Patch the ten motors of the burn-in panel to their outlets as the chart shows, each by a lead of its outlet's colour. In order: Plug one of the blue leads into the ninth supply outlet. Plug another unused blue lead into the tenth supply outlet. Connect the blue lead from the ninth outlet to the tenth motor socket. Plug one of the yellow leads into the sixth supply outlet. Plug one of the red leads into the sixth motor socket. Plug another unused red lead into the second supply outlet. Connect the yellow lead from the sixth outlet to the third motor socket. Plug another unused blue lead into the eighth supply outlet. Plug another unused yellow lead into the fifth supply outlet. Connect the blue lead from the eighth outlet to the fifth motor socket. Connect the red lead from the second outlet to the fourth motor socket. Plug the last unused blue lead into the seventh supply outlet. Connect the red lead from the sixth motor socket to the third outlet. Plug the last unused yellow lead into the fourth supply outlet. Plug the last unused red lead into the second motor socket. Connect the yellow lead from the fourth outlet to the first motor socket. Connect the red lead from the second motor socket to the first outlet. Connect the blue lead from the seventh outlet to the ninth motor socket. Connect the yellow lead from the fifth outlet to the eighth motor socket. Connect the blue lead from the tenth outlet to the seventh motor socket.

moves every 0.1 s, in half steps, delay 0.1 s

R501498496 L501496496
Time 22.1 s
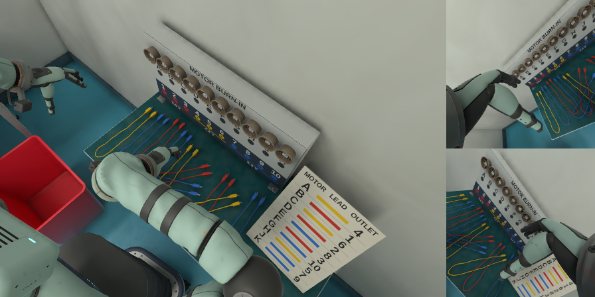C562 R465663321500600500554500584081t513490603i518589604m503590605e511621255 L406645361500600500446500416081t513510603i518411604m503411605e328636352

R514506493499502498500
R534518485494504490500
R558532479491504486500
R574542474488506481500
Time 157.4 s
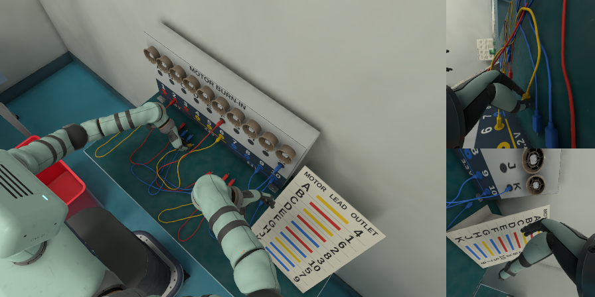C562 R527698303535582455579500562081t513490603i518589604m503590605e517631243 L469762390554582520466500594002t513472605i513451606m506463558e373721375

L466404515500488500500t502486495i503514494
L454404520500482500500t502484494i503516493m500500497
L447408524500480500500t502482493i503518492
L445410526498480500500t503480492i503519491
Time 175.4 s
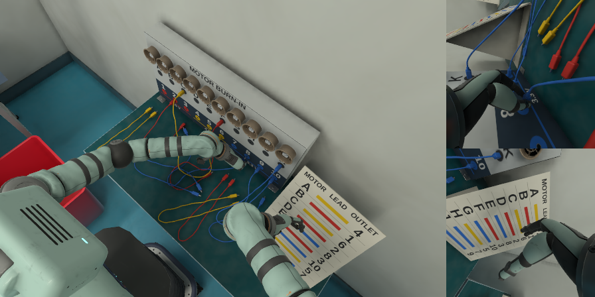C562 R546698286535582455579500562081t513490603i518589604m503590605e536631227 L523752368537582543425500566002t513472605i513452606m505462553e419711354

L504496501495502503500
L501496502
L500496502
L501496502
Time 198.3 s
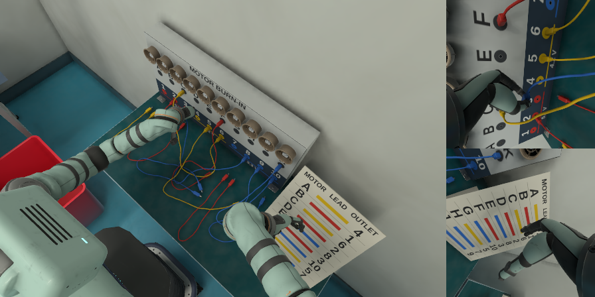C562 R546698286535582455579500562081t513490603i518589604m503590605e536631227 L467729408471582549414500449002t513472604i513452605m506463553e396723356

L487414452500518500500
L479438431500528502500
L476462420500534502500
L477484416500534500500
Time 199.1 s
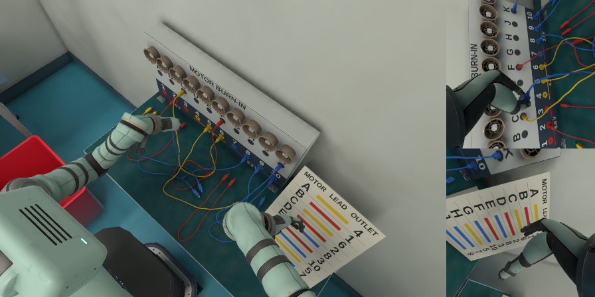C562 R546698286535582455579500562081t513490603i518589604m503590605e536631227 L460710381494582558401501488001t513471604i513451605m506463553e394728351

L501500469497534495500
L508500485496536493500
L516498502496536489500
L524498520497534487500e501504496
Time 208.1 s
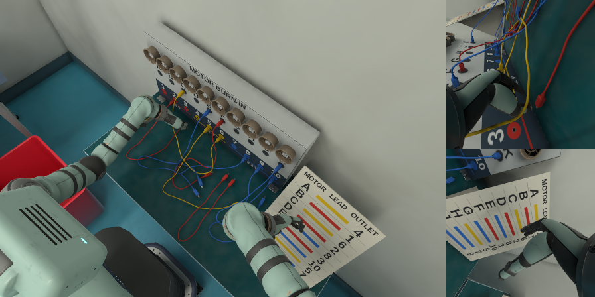C562 R546698286535582455579500562081t513490603i518589604m503590605e536631227 L463759414532582547417500556012t513478605i513443606m505464562e391731349

L494502501t500500499
hold
hold
hold
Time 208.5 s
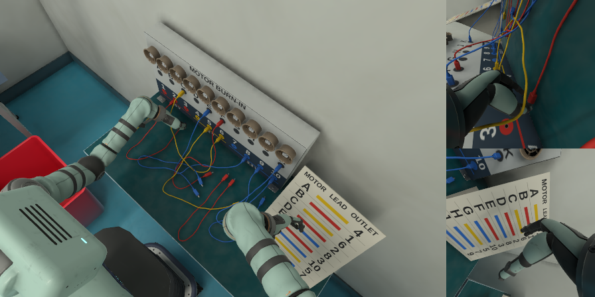C562 R545698286535582455579500562081t513490603i518589604m503590605e536631227 L461762415532582548417500556012t512478604i513443606m505464562e390731349

hold
L500506498
L500516498500502500500t501500501
L499518498
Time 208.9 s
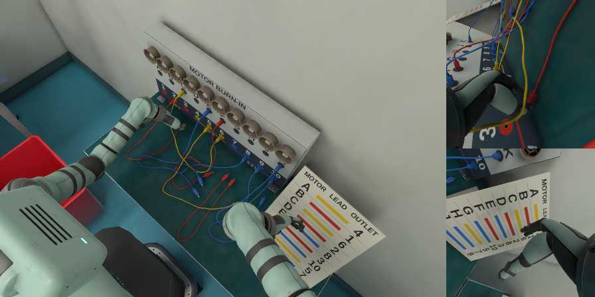C562 R546698286535582455579500562081t513490603i518589604m503590605e536631227 L461762415532582548417500556012t512478604i513443606m505464562e390731349

L498514500
L498508500
hold
hold
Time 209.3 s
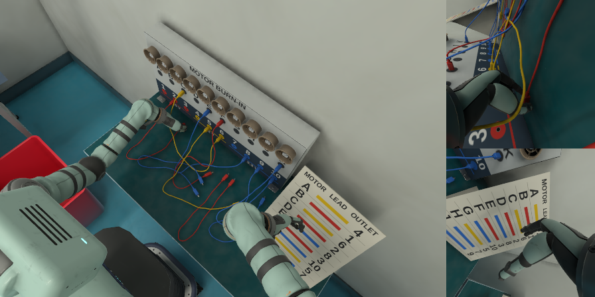C562 R546698286535582455579500562081t513490603i518589604m503590605e536631227 L462766415532582547417500556012t513478605i513443606m505464562e391731349

hold
L500498500t500494500i500506500
L500496500
L498496500t500494500i500507500
Lt500495500i501507500
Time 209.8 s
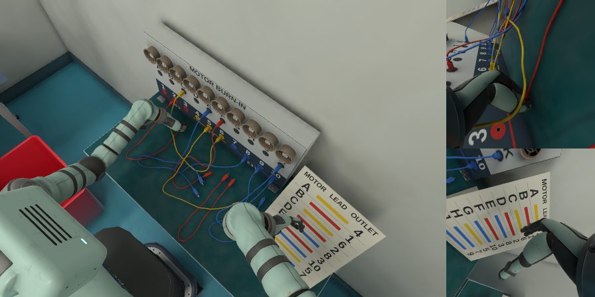C562 R546698286535582455579500562081t513490603i518589604m503590605e536631227 L462766415532582547417500556005t513474605i513447606m505464562e391731349

Lt500495500i501507500
Lt500495499i501507498
Lt501487496i502514495m500500498
Lt502484495i503517494m500500497
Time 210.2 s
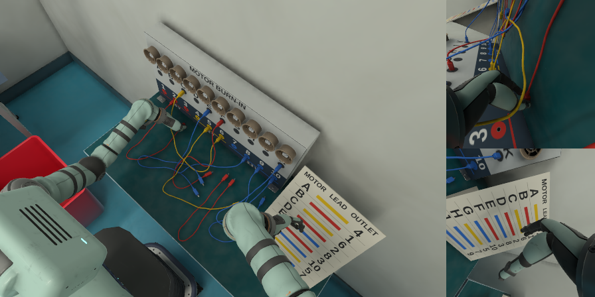C562 R545698286535582455579500562081t513490603i518589604m503590605e536631227 L462766415532582547417500556002t512472605i513451606m505464562e391731349

Lt501489497i502512497
L500494498t501487496i502513496m500500497
L506478493t501485495i502516494m500500497
L512458491i502515495e510498500
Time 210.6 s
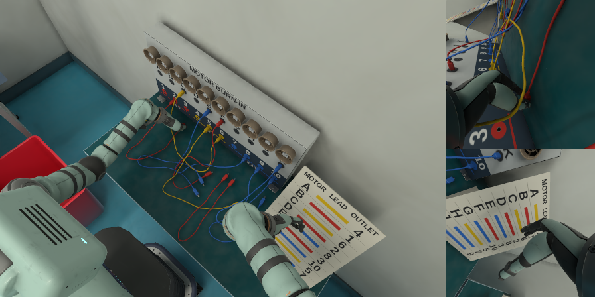C562 R545698286535582455579500562081t513490603i518589604m503590605e536631227 L462765415532582547417500556002t512471605i513451607m505464558e391731349

L511430490m500500497
L508406494
L503394497t502485495i503516494m500500498
L499392498t502482494i503519493m500500498
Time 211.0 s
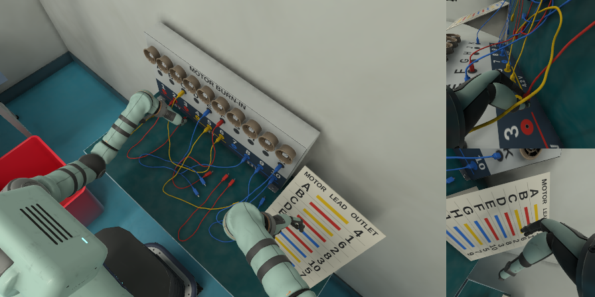C562 R546698286535582455579500562081t513490603i518589604m503590605e536631227 L464749414532582548417500556001t512471605i513451607m505463555e391730350

L499390498t503480493i504521492e505466532
L497390495t503478492i503523490m500499498e507464532
L490394481t504476490i502525488
L480402464500502500500t505474489i505527487
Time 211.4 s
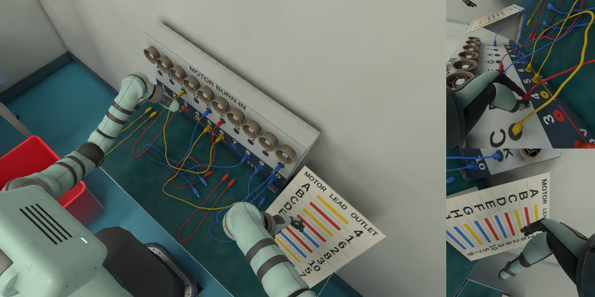C562 R546698287535582455579500562081t513490603i518589604m503590605e536631227 L464725413532582548417500556001t510471605i513452607m505463553e391723357

L466422443500504500500i505526487
L456446426
L450472414498506500500e443516489
L450490414497508497500e448524477
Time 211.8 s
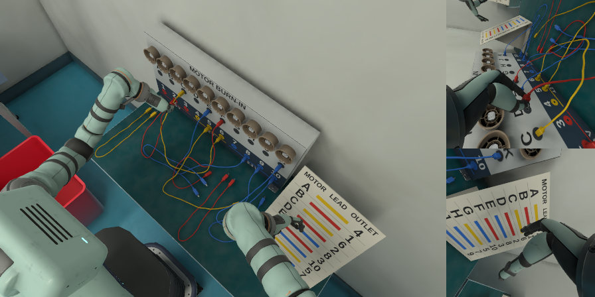C562 R545698286535582455579500562081t513490603i518589604m503590605e536631227 L456710399533581548418499557001t510471605i514452606m505462553e382720361

L475498441490508489500
L505500479484510482500
L537498525482510481500t507477491i504523490
L559496563484508482500t506483495i502516494
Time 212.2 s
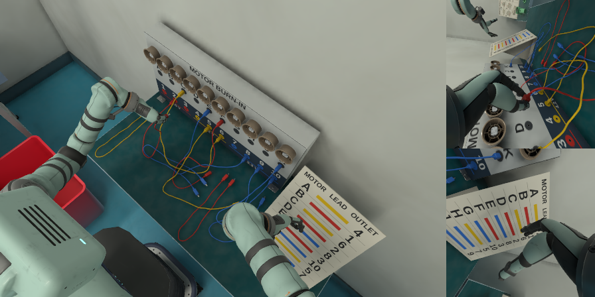C562 R545698286535582455579500562081t513490603i518589604m503590605e536631227 L453710390543581539422512562001t509471605i514452606m505462553e376725356

L567498580484506482500t506485495i502515494e584476518
L562504576486504482500t505482494i503518493e583472513
L545530552493502488500t505479493i504520492
L528554531497500493500t504477491i504522490
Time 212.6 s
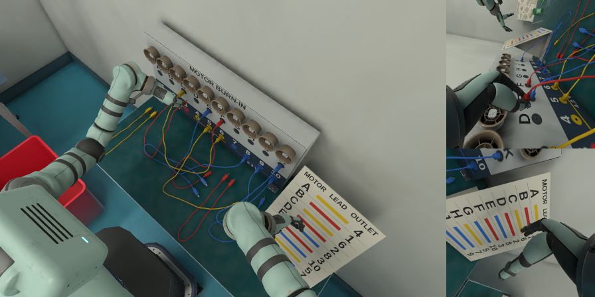C562 R546698287535582455579500562081t513490603i518589604m503590605e536631227 L468712406555579526428529563002t511472605i513452606m505462553e391720360

L519552523t505475490i505524489
L519536523t505473488i505526487
L511518513
L503504503
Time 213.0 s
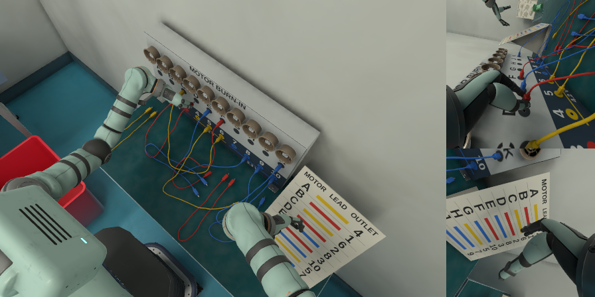C562 R545698286535582455579500562081t513490603i518589604m503590605e536631227 L473722411557578525429531563001t511471605i513452606m505462553e398719359

Lt505476491i504523490
Lt504483495i502516494
L497496497500498500500t504486496i502514495
L498496500500496500500
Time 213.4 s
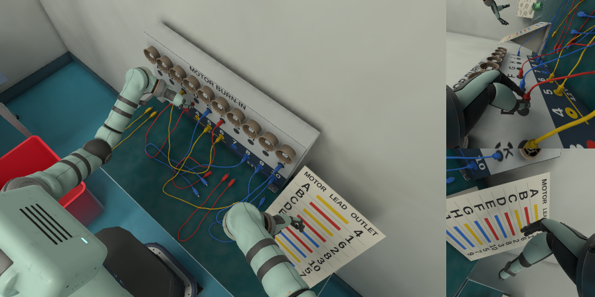C562 R545698286535582455579500562081t513490603i518589604m503590605e536631227 L473722412557578526429531563002t511471605i513452607m505462553e398719359

L500498500498494501500
L502496500497492503500t503485495
L502496500497492503500
L500496500497494503500
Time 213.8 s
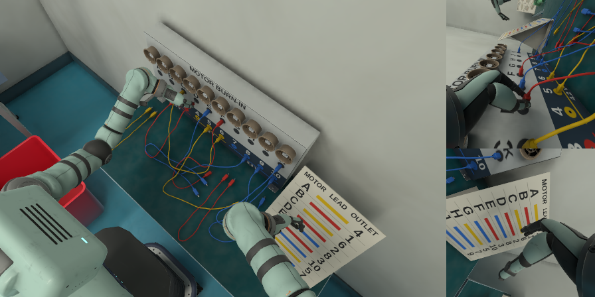C562 R546698287535582455579500562081t513490603i518589604m503590605e536631227 L473722412554580528425530559002t511471605i514451607m505462553e398719359

L500496498496494501500
L500496500496492501500
L500496500497494503500
L500496500
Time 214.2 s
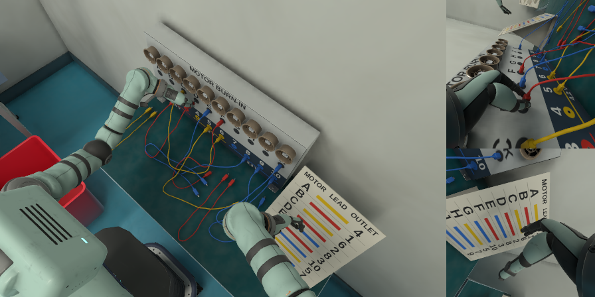C562 R545698287535582455579500562081t513490603i518589604m503590605e536631227 L473722413551581528422531554002t511471605i514451607m505462553e398719359

L500498500
L502498500
L503496503
L503496503
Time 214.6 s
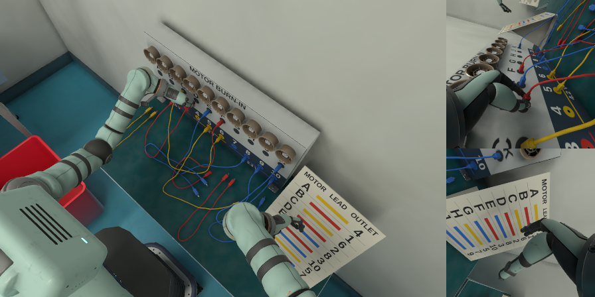C562 R545698287535582455579500562081t513490603i518589604m503590605e536631227 L474722413550582528421530554002t511471605i514452607m505462553e399719359

L503496505
Lt502484495i502516494
Lt502482494i503518493
Lt502479492i503520491
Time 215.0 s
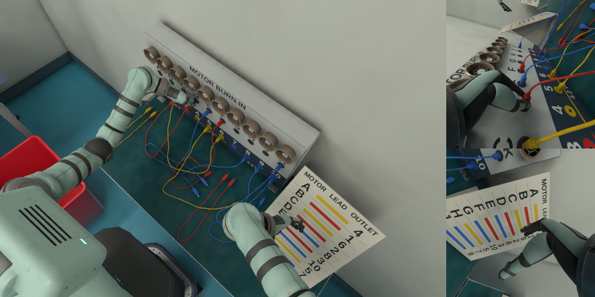C562 R545698286535582455579500562081t513490603i518589604m503590605e536631227 L475722414550582528421530554002t512471605i513452607m505462553e399718359

Lt503477491i503522490
Lt503475490i499523489
Lt504473488i501525488
Lt506473488
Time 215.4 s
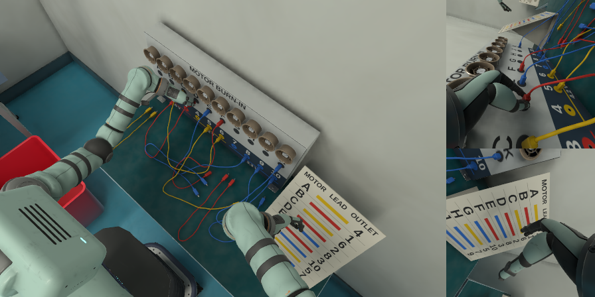C562 R545698286536582455579500562081t513490603i518589604m503590605e536631227 L474722414550582528421530554001t510471605i514452606m505462553e399718359

hold
hold
L497496493
L493496488
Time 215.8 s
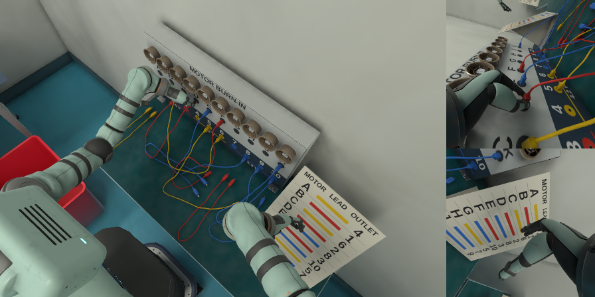C562 R545698286535582455579500562081t513490603i518589604m503590605e536631227 L474722414550582528421530554001t510471605i514452607m505462553e399718359

L489496487t505477491i503523490
L489496487t505484495i502517494
L492496490t505487496i502514495
Li502515495
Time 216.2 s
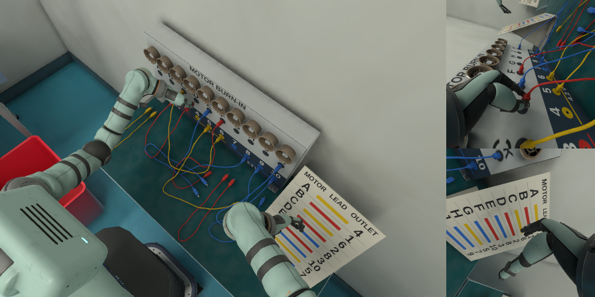C562 R546698287535582455579500562081t513490603i518589604m503590605e536631227 L473722411550582528421530554001t510471605i513451607m505462553e397720358

L499498498
hold
hold
hold
L503496503
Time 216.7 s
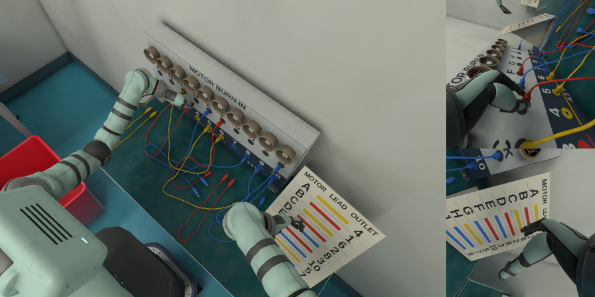C562 R546698287535582455579500562081t513490603i518589604m503590605e536631227 L473722411550582528421530554002t511471605i515451607m505462553e397720358

L506498508
L506498508
L505496505
L505496505
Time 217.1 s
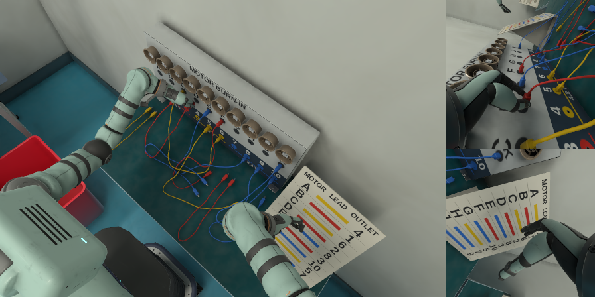C562 R545698287535582455579500562081t513490603i518589604m503590605e536631227 L474722413550582528421530554002t511471605i515451607m505462553e398719359

L503496505
L501496502t503485495i501516494
Lt503482494i502519493
Lt503480492i502521491
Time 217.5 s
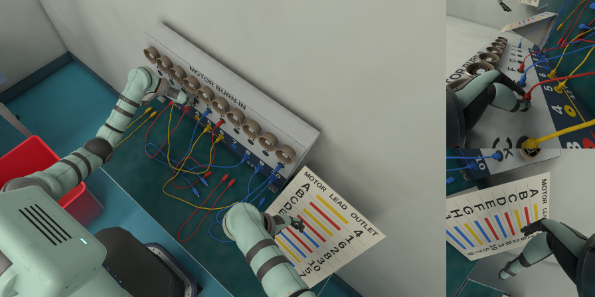C562 R545698286535582455579500562081t513490603i518589604m503590605e536631227 L475722414550582528421530554002t512471605i515451607m505462553e399718360

Lt503478491i504523490
Lt504473488i506528486
L499498504t505468485i506531483
L501498506t505468484i506531482
